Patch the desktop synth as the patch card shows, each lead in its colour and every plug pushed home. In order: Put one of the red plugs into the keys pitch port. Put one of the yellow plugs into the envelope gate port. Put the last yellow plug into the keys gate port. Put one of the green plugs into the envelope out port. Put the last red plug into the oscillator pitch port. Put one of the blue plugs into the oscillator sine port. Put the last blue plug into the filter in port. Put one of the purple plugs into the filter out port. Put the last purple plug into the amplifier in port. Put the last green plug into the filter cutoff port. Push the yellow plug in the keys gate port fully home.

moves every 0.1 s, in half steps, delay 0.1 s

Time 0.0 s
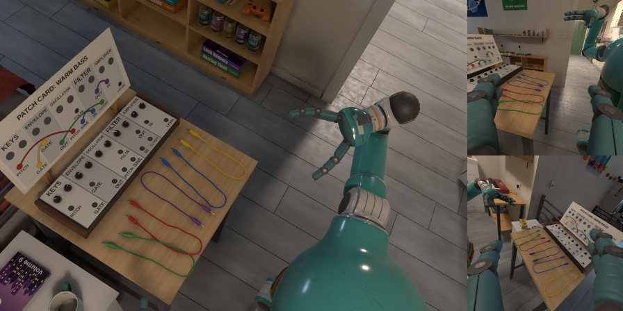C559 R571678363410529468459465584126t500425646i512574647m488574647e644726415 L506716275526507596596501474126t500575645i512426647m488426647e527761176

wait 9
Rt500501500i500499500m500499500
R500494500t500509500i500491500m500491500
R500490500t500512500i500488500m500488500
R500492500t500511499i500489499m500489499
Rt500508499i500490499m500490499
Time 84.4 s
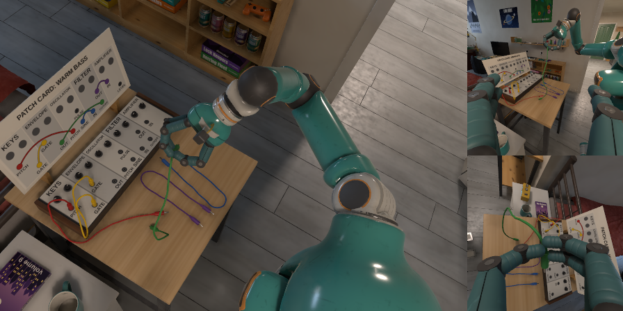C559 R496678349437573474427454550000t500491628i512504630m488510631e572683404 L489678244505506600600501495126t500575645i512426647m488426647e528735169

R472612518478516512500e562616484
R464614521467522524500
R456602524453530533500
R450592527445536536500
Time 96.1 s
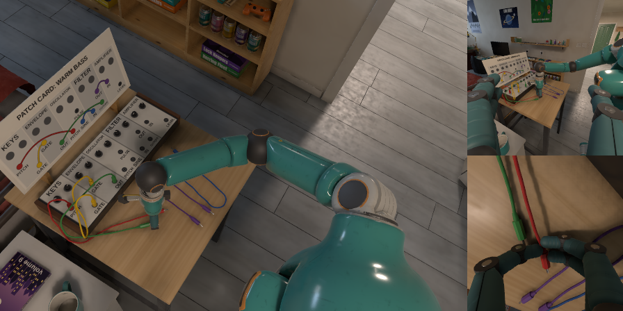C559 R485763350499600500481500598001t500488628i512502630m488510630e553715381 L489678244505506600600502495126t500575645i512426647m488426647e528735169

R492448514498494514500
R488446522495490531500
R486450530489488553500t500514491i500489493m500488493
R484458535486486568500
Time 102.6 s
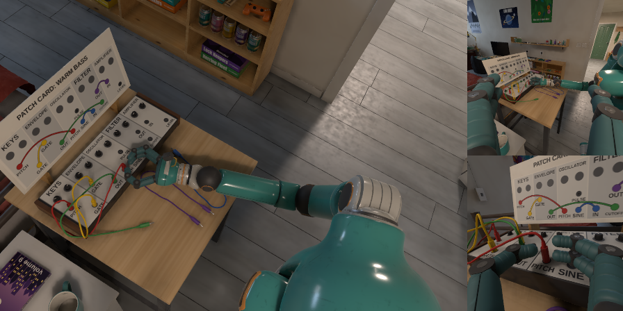C559 R466746379401500512512509599018t500481630i512517631m488517631e597747359 L489678244505506600600502495126t500575645i512426647m488426647e527734169

R557466506519498485500
R551464509540496472500e546474548
R539470511559492457500e528454578
R529478513568486451500
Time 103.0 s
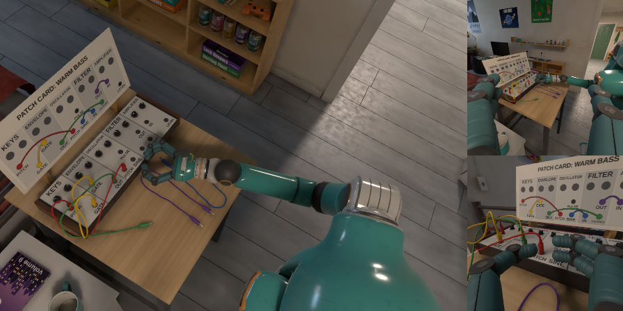C559 R477740380401510511510492599018t500482630i512517631m488517631e608745363 L489678244505506600600502495126t500575645i512426647m488426647e527735169

R519480512569480449500
R517492511566474449500
R516492512563468450500
R515496514559462448500
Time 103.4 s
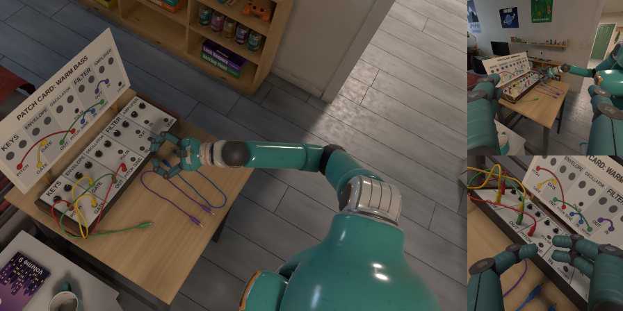C559 R482736382409540511485445582018t500482630i512517631m488517631e608727387 L489678244505506600600502495126t500575645i512426647m488426647e528735169

R513500515557456447500
R512504517553452449500
R512508517549448450500
R510512515545442452500
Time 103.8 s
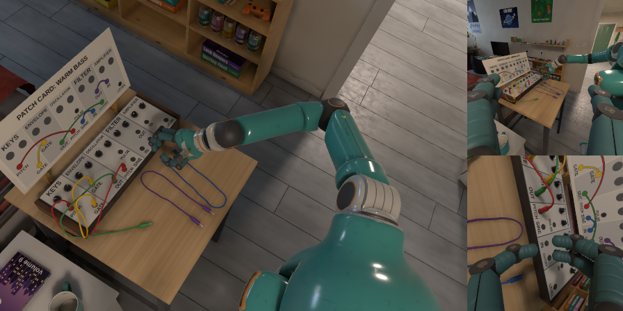C559 R486736385428568509440432542018t500482630i512517631m488517631e599699403 L489678244505506600600502495126t500575645i512426647m488426647e528735169

R508514512539438452500
R506518511534434452500
R505524510529432451500
R505528510525430452500
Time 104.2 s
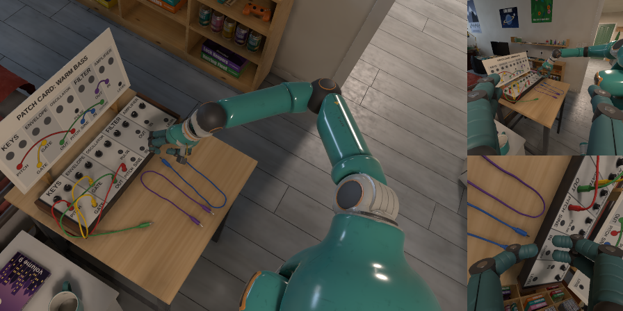C559 R488740387453588505412454490018t500482630i512517631m488517631e587687406 L489678244505506600600502495126t500575645i512426647m488426647e528735169

R502528510518426454500
R503534511511426456500
R503538508507430460500
R503540506503450470500
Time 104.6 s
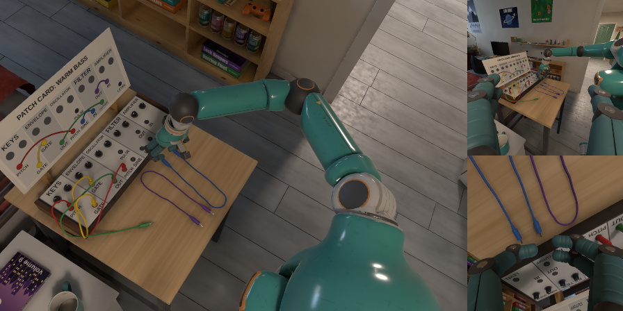C559 R490747389485599501421488439018t500482630i512517631m488517631e572687403 L489678244505506600600502495126t500575645i512426647m488426647e528735169

R502536504502472483500
R503524503501488493500
hold
hold
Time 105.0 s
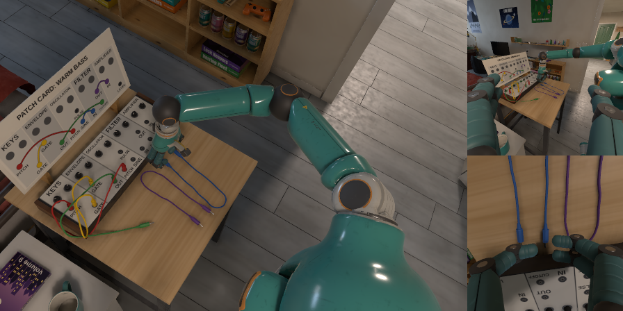C559 R491754390500600500439500421018t500482630i512517631m488517631e565690400 L489678244505506600600502495126t500575645i512426647m488426647e527735169

hold
R503510494
R507520487500504500500
R509530484500508500500
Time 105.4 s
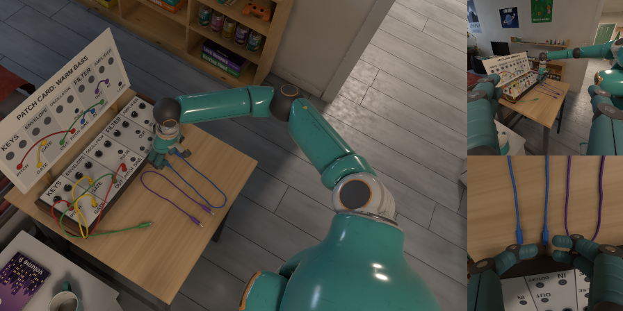C559 R491755390500600500438500421018t500482630i512517631m488517631e565690400 L489678244505506600600502495126t500575645i512426647m488426647e528735169

R509534487500510500500
R507534490500508500500
R503528494
R501524499
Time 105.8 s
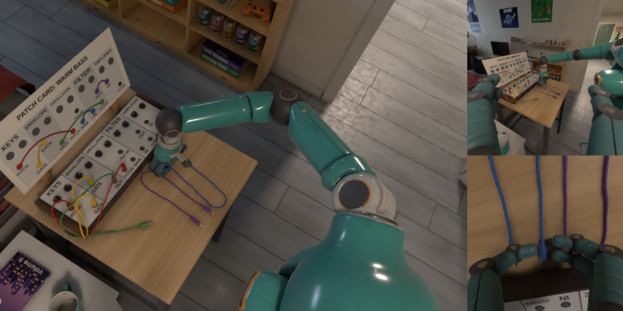C559 R493762387500600500434500425018t500482630i512517631m488517631e566694399 L489678244505506600600501495126t500575645i512426647m488426647e528735169

R501518501
R500508500
hold
hold
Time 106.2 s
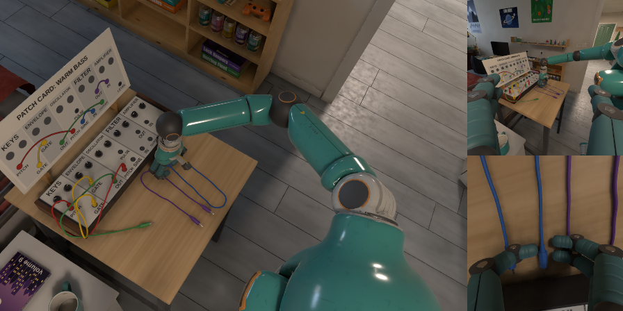C559 R493765387500600500434500425018t500482630i512517631m488517631e566695399 L489678244505506600600502495126t500575645i512426647m488426647e528735169

R500500500
Rt500504500i500496500m500496500
Rt500505500i500495500m500495500
Ri500495500m500495500
Rt500504500i500495500m500495500
Rt500503500i500495500m500495500
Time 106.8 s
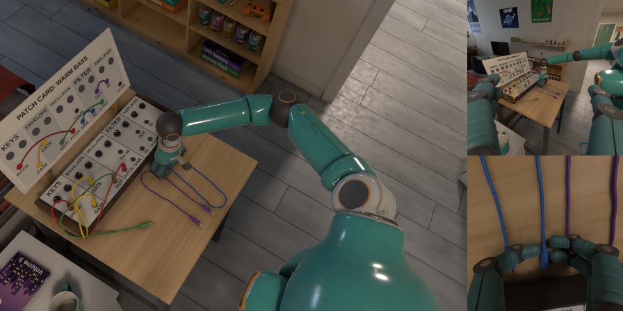C559 R493765387500600500434500425010t500486630i512513631m488513631e566695399 L489678244505506600600502495126t500575645i512426647m488426647e528735169

Rt500498500i500495500m500497500
Ri500495500m500500499
Rt500503498i500498499m500497498
Rt500512493i500493495m500491495
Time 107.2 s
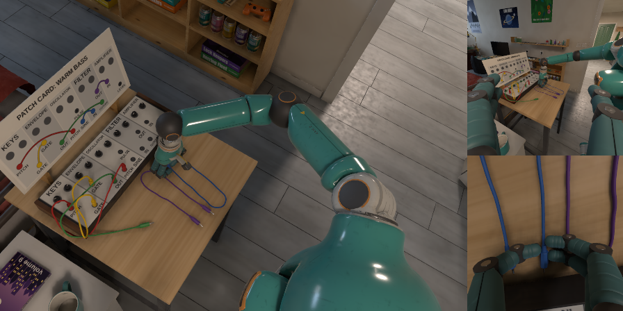C559 R493765387500600500434500425006t500485630i512507631m488510631e566695399 L489678244505506600600502495126t500575645i512426647m488426647e528735169

Rt500518489i500489492m500486492
R500498500t500518488i500487491m500484490
R500488500
R500476500t500517488i500488492m500483491
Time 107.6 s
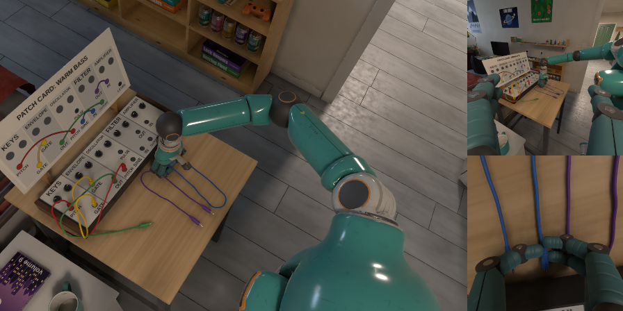C559 R493765387500600500434500425000t500490628i512505629m488509630e566695399 L489678244505506600600502495126t500575645i512426647m488426647e528735169

R501464501
R502454504
R502442507502500504500t500518487i500487492
R503434508503502508500
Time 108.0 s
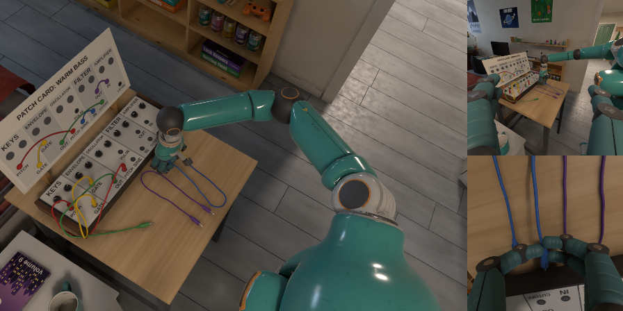C559 R493758387500600500434500425000t500490629i512504629m488509630e567692400 L489678244505506600600502495126t500575645i512426647m488426647e528735169

R505422515500516508500
R505412521495530509500
R507404525488548508500
R508400529483560506500
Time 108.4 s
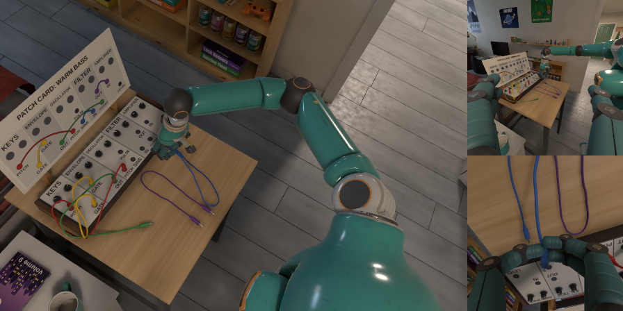C559 R494741390493600501426495433000t500490629i512504630m488509630e572684403 L489678244505506600600502495126t500575645i512426647m488426647e528735169

R508396532479566505500
R508396535476570505500
R510396536473570505500e527452509
R511396535472570507500
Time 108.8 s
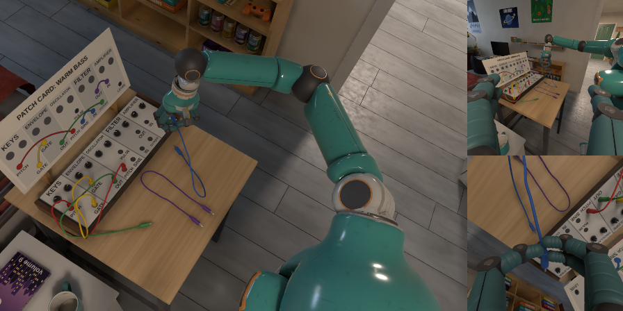C559 R496719397486599491404484477000t500490629i512504630m488509630e577675406 L489678244505506600600502495126t500575645i512426647m488426647e528735169

R510394534469568507500
R510394531465566508500
R508396529462564508500
R508398527462560508500
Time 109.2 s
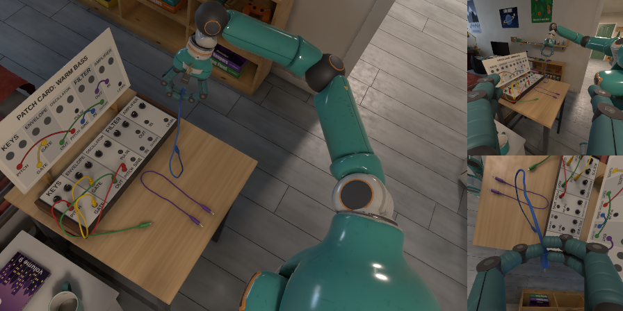C559 R498695404473594478407480530000t500490629i512504630m488509630e583666407 L489678244505506600600502495126t500575645i512426647m488426647e527735169

R506402520465550511500
R505408515471538514500
R503416511481526515500
R503424508488516513500
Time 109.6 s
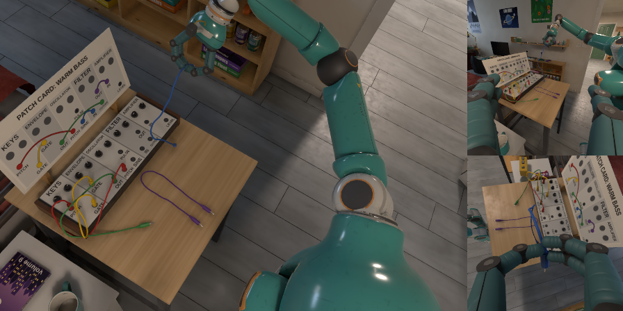C559 R499674408455583468427486567000t500490629i512504630m488509630e588661407 L489678244505506600600502495126t500575645i512426647m488426647e527735169

R502436504495508512500
R503446500499502510500
R515456492e514480497
R531464485
